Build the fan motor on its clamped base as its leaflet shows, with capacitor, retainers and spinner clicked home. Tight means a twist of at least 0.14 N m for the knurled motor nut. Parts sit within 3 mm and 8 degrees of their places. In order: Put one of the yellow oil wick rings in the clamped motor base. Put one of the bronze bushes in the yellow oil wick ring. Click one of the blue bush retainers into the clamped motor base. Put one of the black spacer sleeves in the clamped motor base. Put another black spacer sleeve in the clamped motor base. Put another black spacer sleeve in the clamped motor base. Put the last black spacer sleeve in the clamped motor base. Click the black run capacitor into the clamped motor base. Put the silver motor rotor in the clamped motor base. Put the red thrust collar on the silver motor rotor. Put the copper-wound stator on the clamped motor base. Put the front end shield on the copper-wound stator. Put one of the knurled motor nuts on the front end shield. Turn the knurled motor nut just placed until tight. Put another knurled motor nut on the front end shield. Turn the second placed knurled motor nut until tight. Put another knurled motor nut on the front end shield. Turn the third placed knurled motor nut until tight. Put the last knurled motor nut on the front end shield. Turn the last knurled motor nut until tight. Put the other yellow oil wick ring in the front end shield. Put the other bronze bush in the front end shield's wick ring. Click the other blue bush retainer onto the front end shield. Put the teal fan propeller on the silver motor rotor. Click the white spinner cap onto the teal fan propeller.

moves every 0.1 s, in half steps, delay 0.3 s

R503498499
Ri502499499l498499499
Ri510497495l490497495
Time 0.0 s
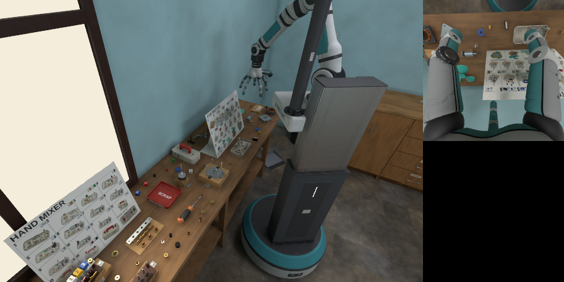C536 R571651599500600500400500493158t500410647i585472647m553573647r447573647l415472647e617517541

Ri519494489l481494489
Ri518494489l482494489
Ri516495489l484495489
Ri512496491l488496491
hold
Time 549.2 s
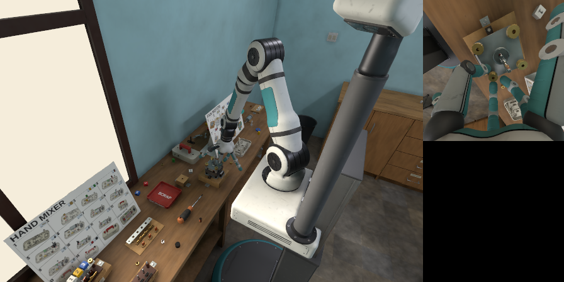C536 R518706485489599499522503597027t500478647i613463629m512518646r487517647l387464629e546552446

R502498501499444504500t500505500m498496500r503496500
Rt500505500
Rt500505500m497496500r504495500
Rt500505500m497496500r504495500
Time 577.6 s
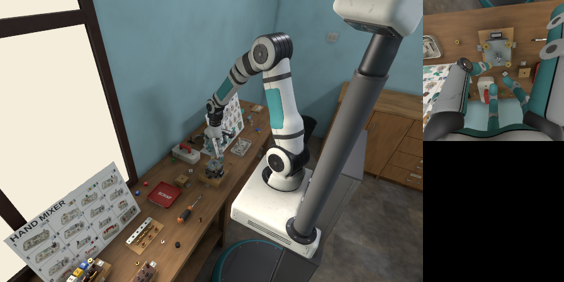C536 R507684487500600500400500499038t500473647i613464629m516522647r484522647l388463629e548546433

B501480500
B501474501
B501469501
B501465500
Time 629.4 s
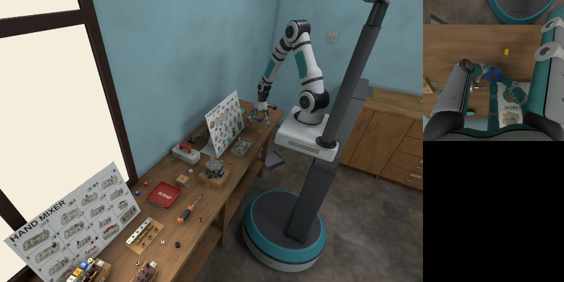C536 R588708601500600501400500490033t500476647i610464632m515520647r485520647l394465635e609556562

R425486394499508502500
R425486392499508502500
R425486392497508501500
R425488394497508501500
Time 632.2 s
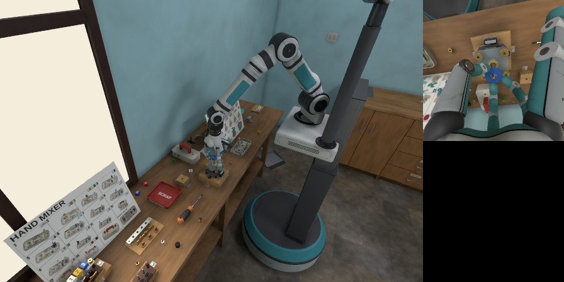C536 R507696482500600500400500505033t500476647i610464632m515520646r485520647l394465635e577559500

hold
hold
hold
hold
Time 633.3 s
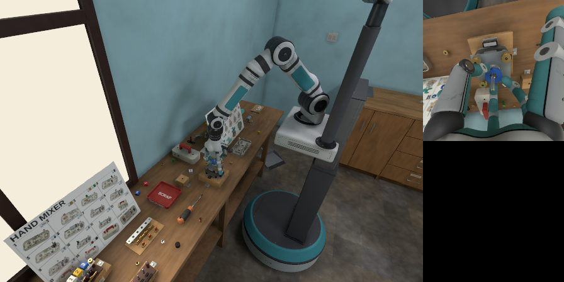C536 R507702482500600500400500505033t500476647i610464632m515520646r485520647l394465635e573563499

R503502503
R504504501
R504504501
R502504501
R502504501
R503504499
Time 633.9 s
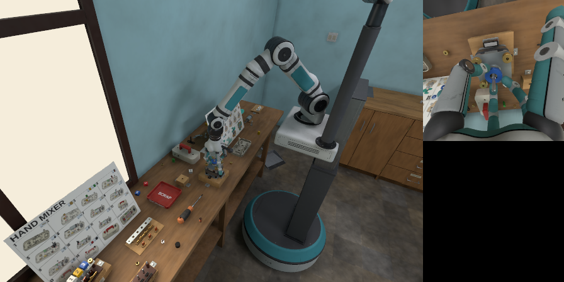C536 R508703483500600500400500505033t500476647i610464632m515520646r485520647l394465635e573563499

R504504499
R502502501
R502502501t500501500l496499497
Rm500499500l499500499
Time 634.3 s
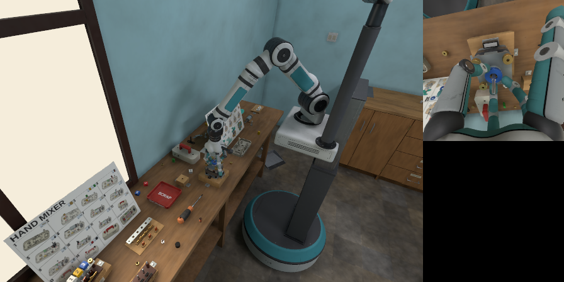C536 R508704483500600500400500505033t500476647i610464632m515520646r485520647l394465635e572564499

Rt500499500m500501500r500501500l500500501
Rm501501500r499501500
Rt500499500m501501500r499501500
Rt500499500m501501500r499501500
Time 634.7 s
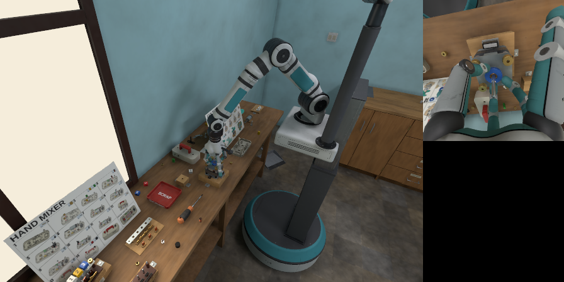C536 R508705482500600500400500505033t500476647i610464632m515520646r485520647l393465635e571564499

Rt500497500i501500499m501501500r499501500l497499498
Ri502499498r499501500l495498496
Rl495498495
Ri502499498l496499496
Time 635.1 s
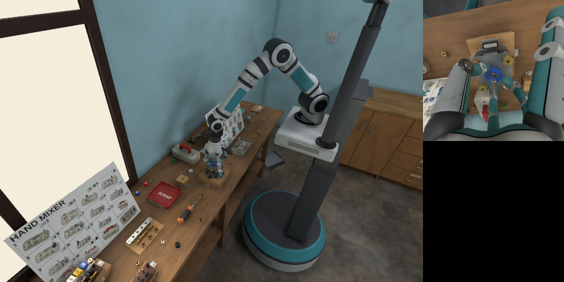C536 R508705482500600500400500505036t500475647i610464632m516521647r485521647l395466635e572564499

hold
Rl497499498
hold
Rl496499496
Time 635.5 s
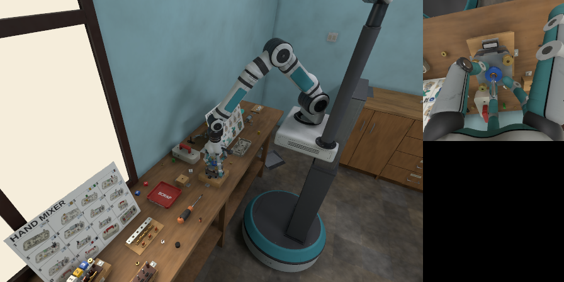C536 R508705482500600500400500505039t500472647i612463630m516522647r484522647l391465633e572564499

R501490503
R499484502t500502500m499499500r501498500
R500488500t500506500m497496500r503496500
R502494501t500509500m495493500r505493500
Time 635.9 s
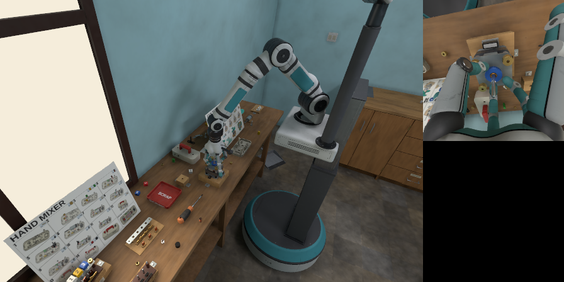C536 R508705482500600500400500505039t500472647i612463630m516522647r484522647l388464630e572564499

Rt500505500m494492500r505494500
Rt500506500m497496500
Rt500501499m499499499r501499499
Rt500509496i499501501m496495496r504494496l502500502
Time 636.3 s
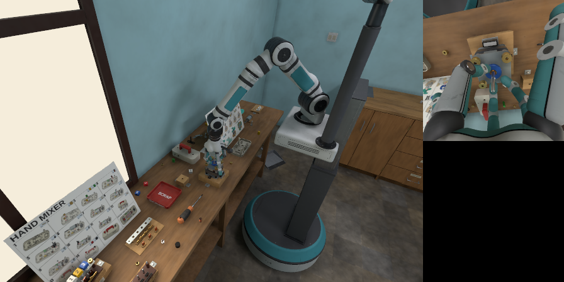C536 R507703483500600500400500505027t500479647i612463630m513517647r487518647l387464629e572563499

Rt500502500i500500499m499499500r501498500l500499500
Rt500503499i500500499m499498499r501498499l501500501
Rt500510494i497501503m494492495r506492495l503501503
Rt500521486m488484488r512484488l506502505
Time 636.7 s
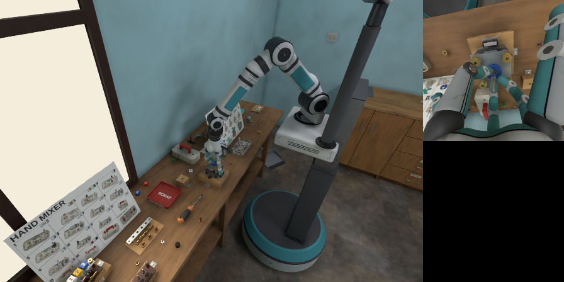C536 R507703483500600500400500505015t500486645i612464630m509513645r491513645l388463629e572563499

R502502501t500517489i494502505m490487490r510487490l506502505
R502506501t500511493i494502505m494492494r505493495l506502505
R502510501t500508495i494502505m496494496r503496497l506502505
R502514501t500507496i494502504m496495497r503496498l506502505
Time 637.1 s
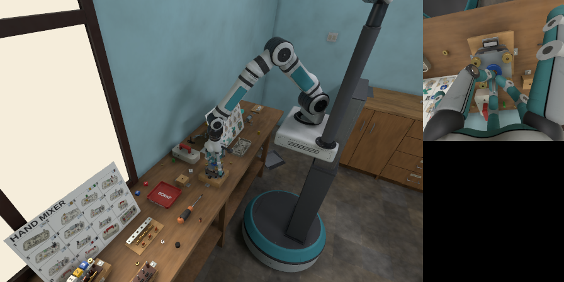C536 R507703483500600500400500505002t500491642i610464632m506508642r494507642l392464633e572563499

R502516501i494502504l506502504
R502516501i494502504
R502514501i493502504
R502518501t500506496i493502504m496495497l504502502
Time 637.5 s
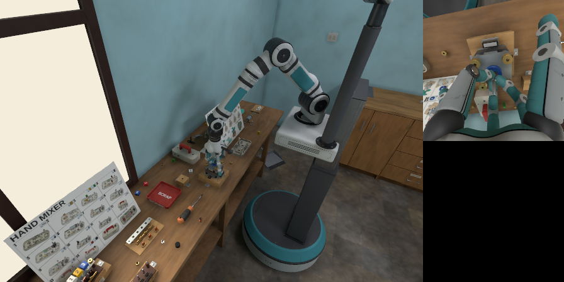C536 R507705483500600500400500505003t500491642i602467638m506508643r494507643l398467638e572564499

R502520501t500506497i494502503l505502503
Ri495502503m497496498r504497498l505502503
Rt500508496i496501502m496495497r505496497l505502503
Rm495494496r505495496
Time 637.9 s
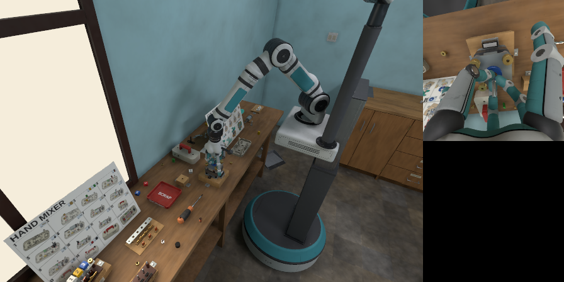C536 R507705483500600500400500505003t500491642i594469643m506508642r493507642l403469641e571565499

hold
Rr505495497
R501516503t500506497m497496498r504497498
R501506503t500502499m499498499r501499499
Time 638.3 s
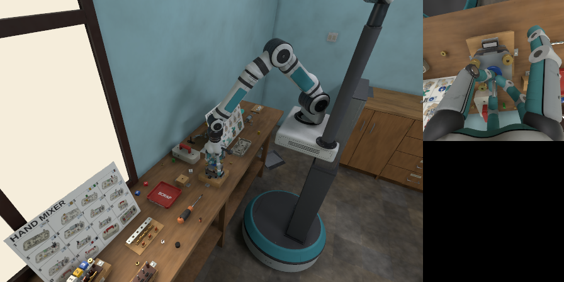C536 R507705482500600500400500505003t500491642i590471645m506508642r493507642l409471645e571565499

R502494501t500499500m500501500r500501500
R502482501r500501500
R502474501m500501500r500501500
R503480503t500500499m501501500r499501500
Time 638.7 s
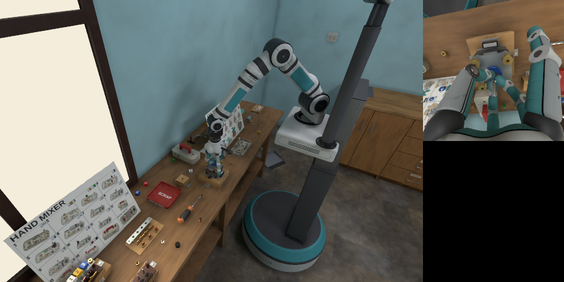C536 R507705482500600500400500505004t500490642i590471645m506508643r493507643l409471645e571565499

Rt500498499m502502500r498502499
Rt500491501i508498496m505507501r495507501l493497496
Rt500488503i513496492m507510503r494510503l487496492
Rt500489503i513496492m507509503r494510503l484495489
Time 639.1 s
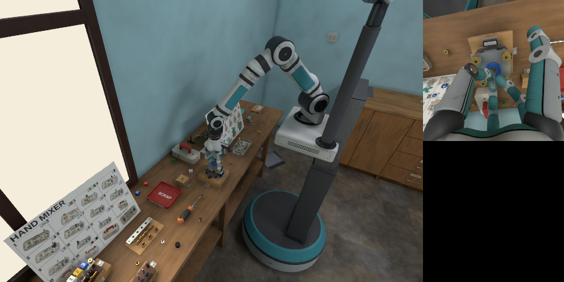C536 R507701483500600500400500505007t500489642i590471645m507509643r492509643l409471645e573562499

Rt500493503i513496491m505507503r496507503l486496489
Rt500495502i512496491r497505502l490497492
R503506499l494498495
R504510499t500502500i505498495m499499500r501499500l497499497
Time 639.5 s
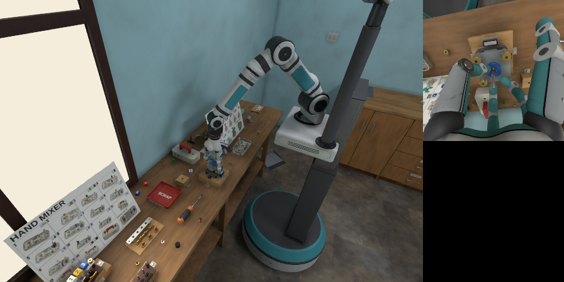C536 R507701483500600500400500505031t500476645i602467638m514519645r486518645l396466636e573562499

R504506501t500506500m496496500r504495500l499499499
Rt500509500i501500499m494493500r506492500
R502498501t500502500m499499500r501499500
Rt500510495i501500499m494492495r506492495l502501502
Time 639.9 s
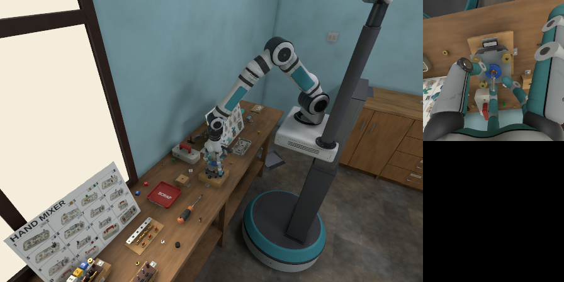C536 R507703482500600500400500505035t500475646i611464631m515521646r485521647l388464630e573563499

Rt500502500i503499497m499498500r502498500l501500500
Rt500502501m499497501r502498501l500500499
Rt500500502m500499502r500500502l499500499
Rt500509496i502499498m495493496r505493496l501500501
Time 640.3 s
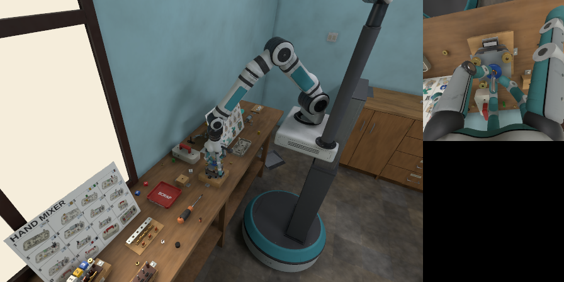C536 R507703483500600500400500505018t500484644i609464632m510514645r490514645l388464630e572563499

Rt500499500m499500500r500499500l499500500
Rt500502499m498498499r502498499
R502502501t500508496i499500500m495494496r505494496l504501504
R502506501t500515491i496501503m492489492r508489492l506502505
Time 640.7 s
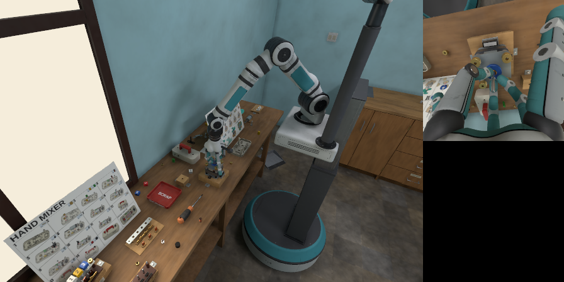C536 R507703483500600500400500505009t500488644i610464632m508510645r492511645l388464630e572563499

R502508501t500495503i504499496m502503502r498503502l499500499
R502508501t500493504i503499497m504505504r496506504
R504512501t500492504i505499496m505506504r495506504
R504512501t500494503
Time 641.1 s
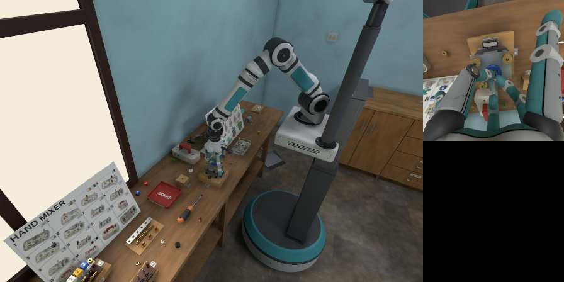C536 R507704482500600500400500505003t500491643i605465636m506508643r494508643l392465633e572564499

R504516501t500493504i504499497m504506504r496505504
R504520501i504499496r496506504
R504524501t500492504m505507504
R504526501t500491505i504499496m505507504r495507504
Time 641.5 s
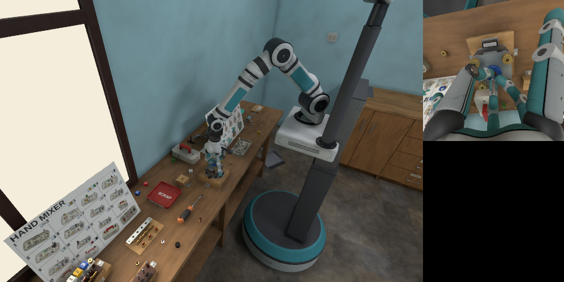C536 R507704482500600500400500505008t500488645i609465633m507510645r493510645l387464629e571564499

Ri504499496m505508504r495508504
Rt500490506m506509505r494509505
Rt500489506
R502526501t500488506m507509506r494509506
Rt500487506m507510506r493510506
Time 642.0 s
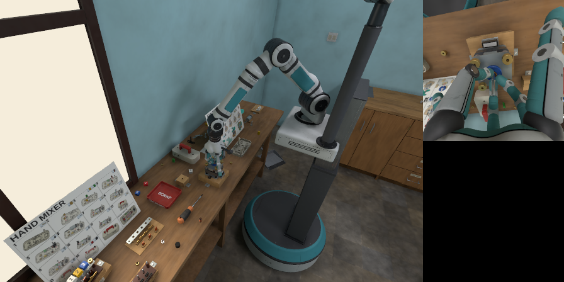C536 R507705483500600500400500505009t500488645i610465632m507510645r493510645l387464629e571565499

hold
R502522501t500484506m509513506r491513506
R502510501t500478506m512517506r488517506
R504498501t500473506m515522505r485522505
R506486502t500473504m516522503r485522503
R504474501t500496498m503504498r498503498
R505480504t500502498r504494497
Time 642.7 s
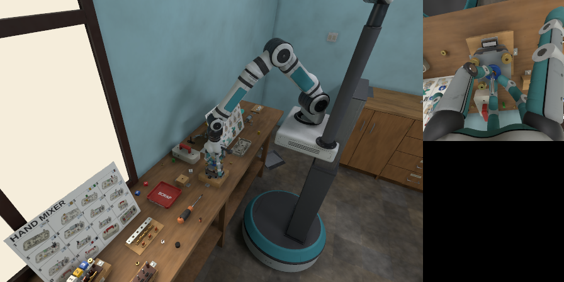C536 R507704482500600500400500505030t500476648i610465632m513519649r487518649l387464629e571564499

Rt500510497m495493498
Rt500508498m496494498r504495498
Rm497496499
R503494499
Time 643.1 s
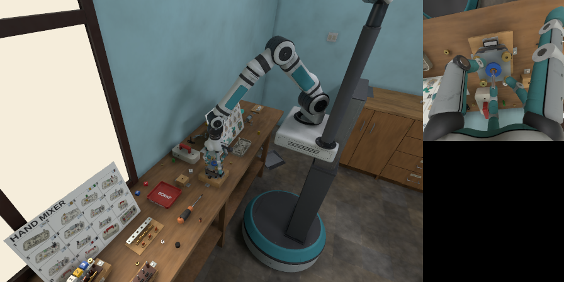C536 R507701483500600500400500505050t500466648i610465632m520527648r482526648l387464629e573562499

R502480501t500501500m499499500r500499500
R504464501t500501500
R504452501
R505444504t500497500m501502500r498502500
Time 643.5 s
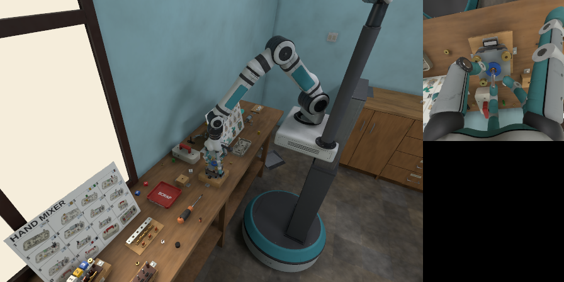C536 R507700482500600500400500505040t500472647i610465632m517523647r484523646l387464629e574562499

R510440514500498500500t500494500m503505500r497505500
R520444528500496500500
R532462547500494500500m502503500r498503500
R543482566500492500500
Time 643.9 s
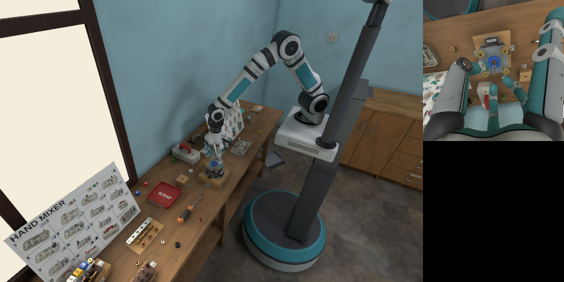C536 R508690483500600500400500505041t500471647i610465632m517523647r483523646l387464629e579557501

R555498585500490500500
R565508599500490500500
R570512604500488500500
R572514605503488499500
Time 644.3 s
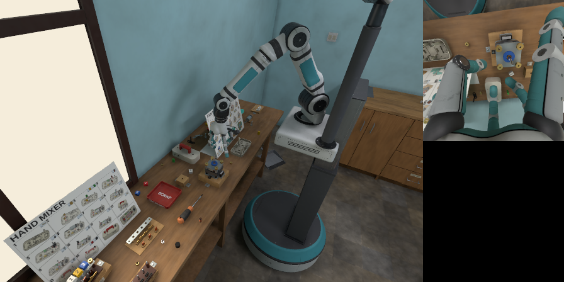C536 R515683495500600500400500499050t500467647i610465632m519527647r481527646l387464629e588551506

R571514607503488499500
R571514607502486501500
R571512607502486501500
R571512607503486499500
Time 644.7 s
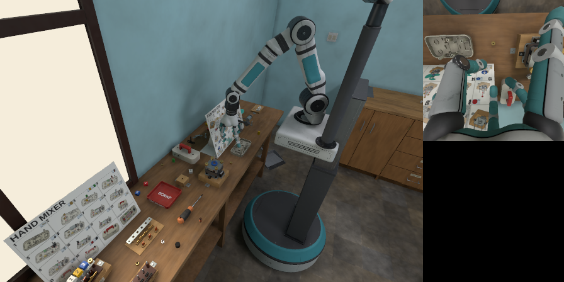C536 R531686518500600499400500491050t500467647i610465632m519527647r481527647l387464629e596546515

R571514607503486499500
R568514608503486499500
R568512608503484499500
R571514607503484499500
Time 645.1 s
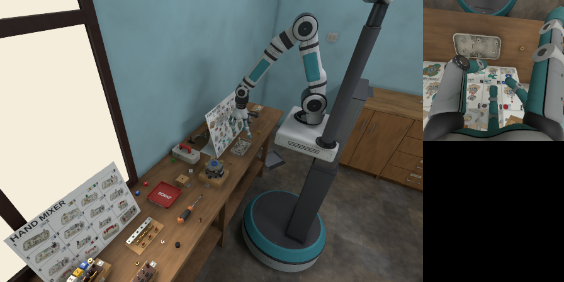C536 R546689542500600499402499480050t500467647i610465632m519527647r481527647l387464629e603544523

R572514610502486501500
R570514609502486501500
R568514610503486499500
R565514611503488499500
